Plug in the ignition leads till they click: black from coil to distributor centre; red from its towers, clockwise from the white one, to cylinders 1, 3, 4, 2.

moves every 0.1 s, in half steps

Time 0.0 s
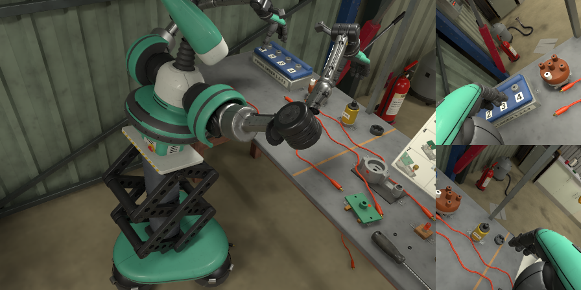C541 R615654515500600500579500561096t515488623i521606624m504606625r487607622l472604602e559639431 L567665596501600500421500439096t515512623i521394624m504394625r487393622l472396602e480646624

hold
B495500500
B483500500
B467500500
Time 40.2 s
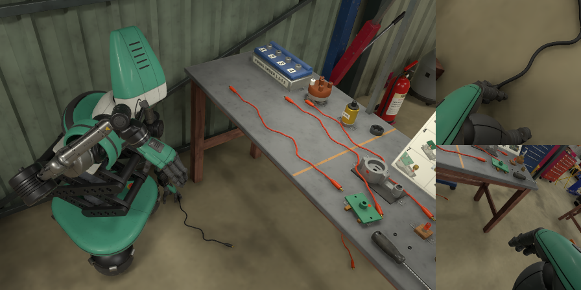C541 R473693436501600500597500475096t515488623i521606624m504606625r487607622l472604602e384695424 L447932604464592483413461469078t530465626i522392623m503353609r486379616l473417609e435794609

Lt489496499m505500499r504495497
Lt490497499m504501500r506495497
Lt492498500m501502502r506497498
Lm496504504r505500500
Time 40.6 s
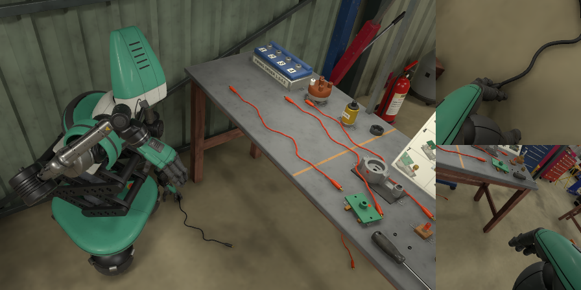C541 R473693436501600500597500475096t515488623i521606624m504606625r487607622l472604602e384695424 L447932604464592483414460469075t517461625i522392623m509352606r492376615l473417609e435794609

Lm493503504r502502501
Lm493503503r499504502
Lm493503504r495503502
Lm495504504r494502501
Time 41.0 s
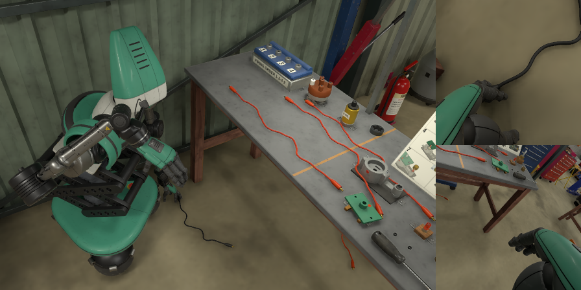C541 R473693436501600500597500475096t515488623i521606624m504606625r487607622l472604602e384695424 L447932604464592483413461469074t515461625i522391623m502353609r492381617l473417609e435794608

Lm498504503r496499500
Lm502498497r500498499
Lm506497497r502496497
Lm507497497r504494496
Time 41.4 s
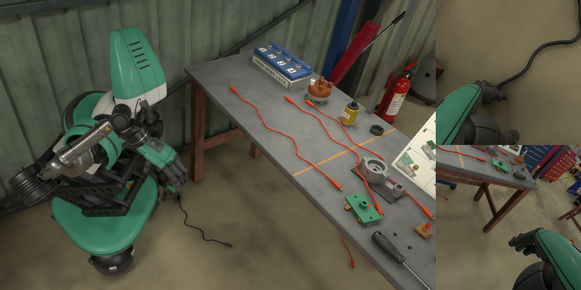C541 R473693436500600500597500475096t515488623i521606624m504606625r487607622l472604602e384695424 L447932604464592483414461469074t515461625i522391623m503352607r489380617l473417609e435794609

Lm504500500r502496498
Lm499502501r500499500
Lm496504503r499502502
Lm494506505r498503502
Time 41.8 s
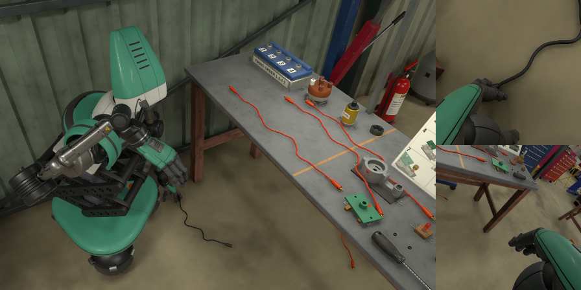C541 R473693436501600500597500475096t515488623i521606624m504606625r487607622l472604602e384695424 L447932604464592483414460469074t515461625i522391623m505352607r490378616l473417609e435794608

Lm494505505r498504502
Lm495504504r498502500
Lm498503503r500499499
Lm501501501r501495497
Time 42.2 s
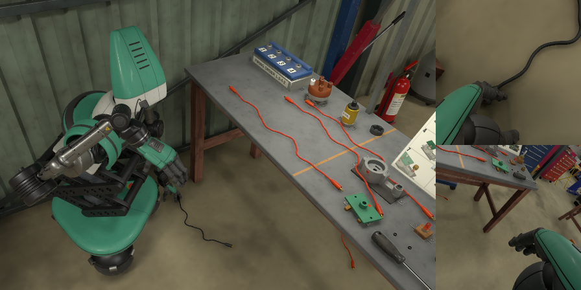C541 R473693436501600500597500475096t515488623i521606624m504606625r487607622l472604602e384695424 L447932604464592483413461469073t515461625i522391623m501355610r488382618l473417609e435794609

Lm505499500r503492496
Lm507499499r504492495
Lm507499499r504492495
Lm504500499
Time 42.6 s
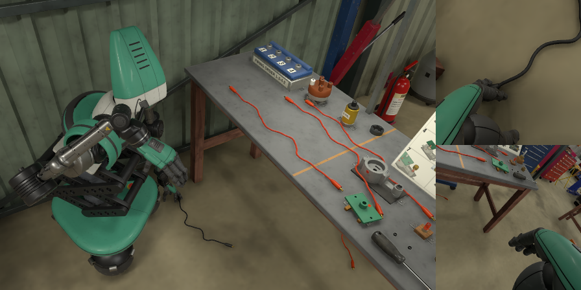C541 R473693437501600500597500475096t515488623i521606624m504606625r487607622l472604602e384695424 L447932604464592483414461469075t515461625i522391623m508351607r492377614l473417609e435794608

Lm499501501r499497499
Lm494502502r496501502
Lm493505504r494504503
Lm493506505r495507504
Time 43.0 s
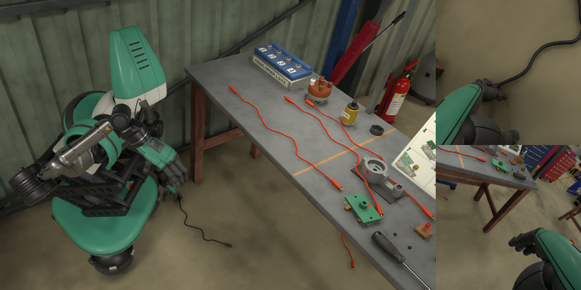C541 R473693436501600500597500475096t515488623i521606624m504606625r487607622l472604602e384695424 L447932604464592483414461469074t515461625i522391623m505352607r489377616l473417609e435794608

Lm494507506r496507503
Lr500504501
Lm500503503r503498499
Li500496498m504500500r504495498
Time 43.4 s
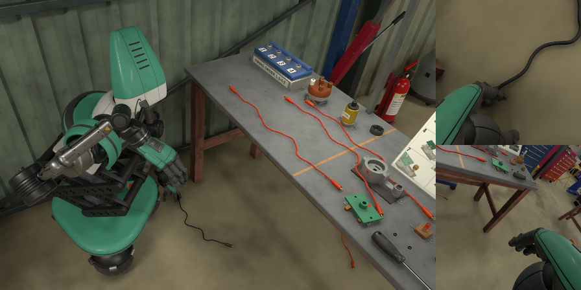C541 R473693436501600500597500475096t515488623i521606624m504606625r487607622l472604602e384695424 L447932604464592483413461469072t515461625i522391623m500356611r487384618l473417609e435794609

Lm507498499r504493497
Lm507497497r505492495
Lm506497497r504493496
Lm503499499r502495496
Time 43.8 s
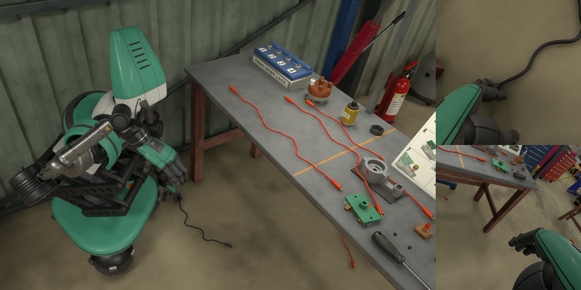C541 R473693437501600500597500475096t515488623i521606624m504606625r487607622l472604602e384695424 L447932604464592483414460469075t515461625i522391623m508351606r493377615l473417609e435794608

Lm498502502r499498498
Lm493505504r495499499
Lm493506505r494503502
Lm493507506r495505503
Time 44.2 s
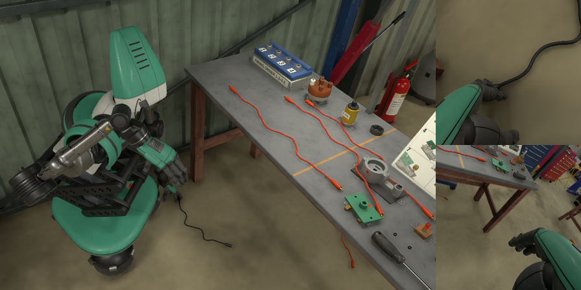C541 R473693436501600500597500475096t515488623i521606624m504606625r487607622l472604602e384695424 L447932604464592483414461469074t515461625i522391623m504352607r489378615l473417609e435794608

Lm494506505r496505503
Lm496504504r500503503
Lm500502502r503501501
Lm504500501r506497499
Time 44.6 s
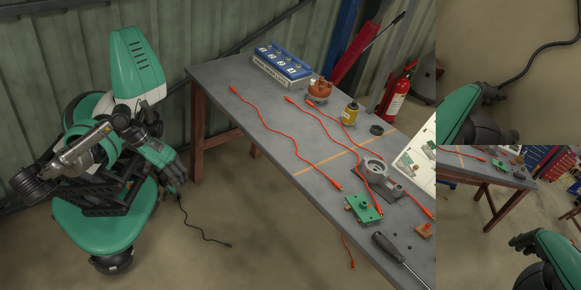C541 R473693436501600500597500475096t515488623i521606624m504606625r487607622l472604602e384695424 L447932604464592483413461469073t515461625i522391623m500355610r488383619l473417609e435794609

Lm507499499r504496498
Lm507498498r501495497
Lm506498497r499497497
Lm503498498r498497498
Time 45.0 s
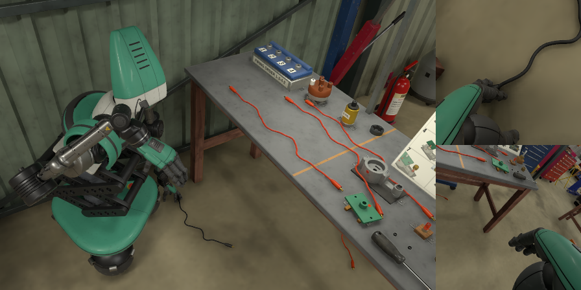C541 R473693437501600500597500475096t515488623i521606624m504606625r487607622l472604602e384695424 L447932604464592483414460469074t515461625i522391623m508352607r491379616l473417609e435794608

Lm498500500r498497497
Lm496501501r499499500
Lm496502502r500501501
Lm494503503r501502502
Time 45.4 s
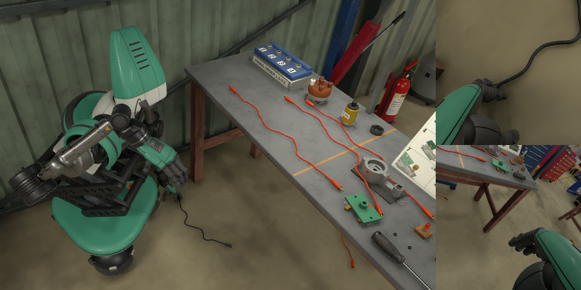C541 R473693436501600500597500475096t515488623i521606624m504606625r487607622l472604602e384695424 L447932604464592483414460469075t515461625i522391623m506352607r489378616l473417609e435794608

Lm493505504r502502502
Lm494505505r502501501
Lm496505504r502499499
Lm499503503r501497497
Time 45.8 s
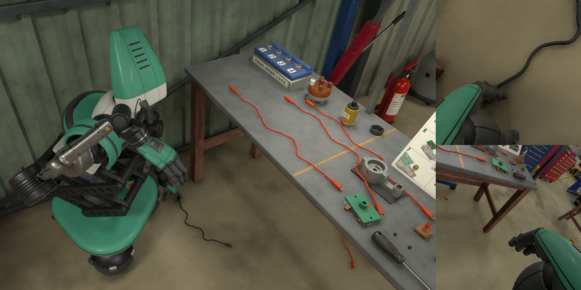C541 R473693436501600500597500475096t515488623i521606624m504606625r487607622l472604602e384695424 L447932604464592483413461469073t515461625i522391623m501354609r491382618l473417609e435794609

Lm502502502
Lm505501501r499496497
Lm507501500r497494496
Lm507500499r496493497
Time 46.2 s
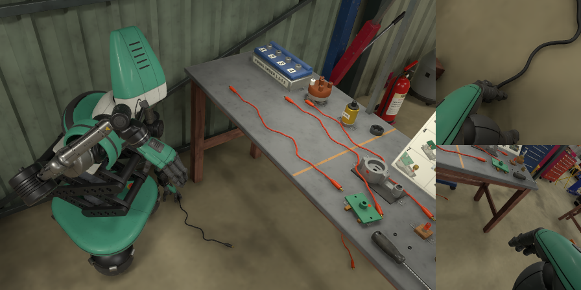C541 R473693436501600500597500475096t515488623i521606624m504606625r487607622l472604602e384695424 L447932604464592483414461469074t515461625i522391623m506353609r491380616l473417609e435794609

Lr496496499
Lm499501501r497500501
Lm494502503r500502502
Lm493503504r503503502
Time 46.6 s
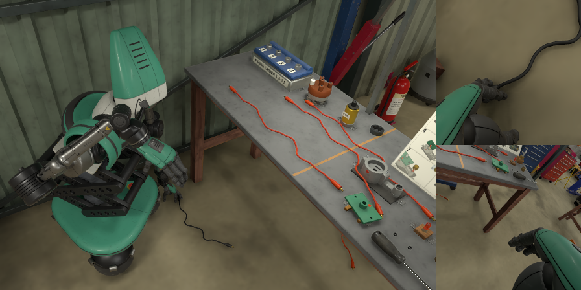C541 R473693436501600500597500475096t515488623i521606624m504606625r487607622l472604602e384695424 L447932604464592483414460469074t515461625i522390623m507353608r487378616l473417609e435794608

Li501496499m493504504r506504502
Lm494504503r506503501
Li501497498m495502501r505499498
Li501495498m499500500r502497497
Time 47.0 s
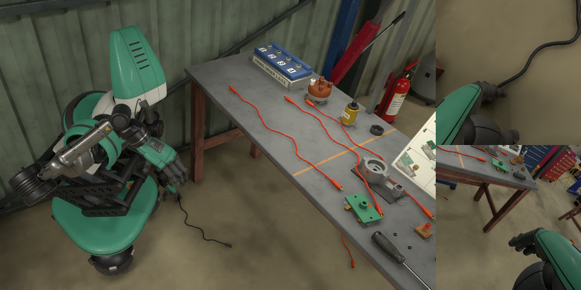C541 R473693436501600500597500475096t515488623i521606624m504606625r487607622l472604602e384695424 L447932604464592483413461469075t515461625i523387621m501354609r493382618l473417609e435794608

Li501493497m503499499r498496497
Li501494497m506499498r494494497
Lm507498497r494493497
Li500497498m507499499r494496498
